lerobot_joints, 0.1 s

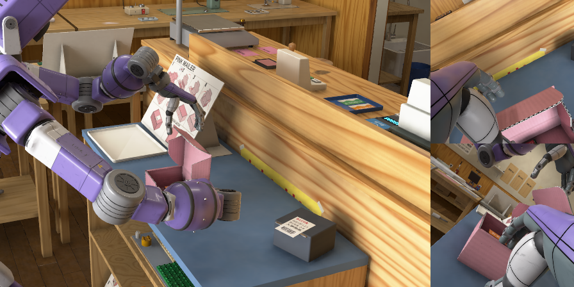R joints 70 46 -54 62 139 -75 -101, 506 -181 854, 3 58 -82, 2 82 58, 60, tips 15 9 124, 21 85 125, 4 85 125, -13 85 121. L joints 88 13 -51 103 34 -98 62, 548 -38 1027, -1 -19 -98, -100 4 0, 76, tips 15 -1 124, 21 -92 126, 4 -92 125, -12 -93 121. Torso joints 432. Base. Camera -127 -1604 1670, 41 83 -37, 90 -43 3
{"right_j1.pos": 69.6, "right_j2.pos": 46.0, "right_j3.pos": -54.5, "right_j4.pos": 62.2, "right_j5.pos": 138.7, "right_j6.pos": -74.6, "right_j7.pos": -101.3, "right_grip.pos": 63, "right_thumb_x.pos": 14.5, "right_thumb_y.pos": 9.5, "right_thumb_z.pos": 124.1, "right_index_x.pos": 20.6, "right_index_y.pos": 84.6, "right_index_z.pos": 125.5, "right_middle_x.pos": 3.6, "right_middle_y.pos": 84.7, "right_middle_z.pos": 125.4, "right_ring_x.pos": -12.8, "right_ring_y.pos": 84.6, "right_ring_z.pos": 121.5, "left_j1.pos": 87.7, "left_j2.pos": 13.5, "left_j3.pos": -51.1, "left_j4.pos": 102.6, "left_j5.pos": 34.3, "left_j6.pos": -98.3, "left_j7.pos": 61.8, "left_grip.pos": 79, "left_thumb_x.pos": 14.9, "left_thumb_y.pos": -1.3, "left_thumb_z.pos": 124.5, "left_index_x.pos": 21.0, "left_index_y.pos": -92.1, "left_index_z.pos": 125.7, "left_middle_x.pos": 4.2, "left_middle_y.pos": -92.3, "left_middle_z.pos": 125.1, "left_ring_x.pos": -12.2, "left_ring_y.pos": -92.9, "left_ring_z.pos": 121.2, "t1.pos": 431.6, "forward.pos": 0.0, "left.pos": 0.0, "turn_left.pos": 0.0}

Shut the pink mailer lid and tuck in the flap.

{"right_j1.pos": 69.7, "right_j2.pos": 45.8, "right_j3.pos": -55.0, "right_j4.pos": 61.9, "right_j5.pos": 137.8, "right_j6.pos": -74.1, "right_j7.pos": -101.0, "right_grip.pos": 47, "right_thumb_x.pos": 14.6, "right_thumb_y.pos": 9.6, "right_thumb_z.pos": 124.1, "right_index_x.pos": 20.4, "right_index_y.pos": 79.0, "right_index_z.pos": 125.9, "right_middle_x.pos": 3.6, "right_middle_y.pos": 78.4, "right_middle_z.pos": 124.4, "right_ring_x.pos": -12.8, "right_ring_y.pos": 83.9, "right_ring_z.pos": 121.8, "left_j1.pos": 91.3, "left_j2.pos": 12.1, "left_j3.pos": -54.9, "left_j4.pos": 91.8, "left_j5.pos": 41.6, "left_j6.pos": -95.4, "left_j7.pos": 60.9, "left_grip.pos": 79, "left_thumb_x.pos": 15.0, "left_thumb_y.pos": -1.6, "left_thumb_z.pos": 124.5, "left_index_x.pos": 21.0, "left_index_y.pos": -91.8, "left_index_z.pos": 125.7, "left_middle_x.pos": 3.6, "left_middle_y.pos": -92.8, "left_middle_z.pos": 125.1, "left_ring_x.pos": -12.2, "left_ring_y.pos": -92.9, "left_ring_z.pos": 121.2, "t1.pos": 431.5, "forward.pos": 0.0, "left.pos": 0.0, "turn_left.pos": 0.0}
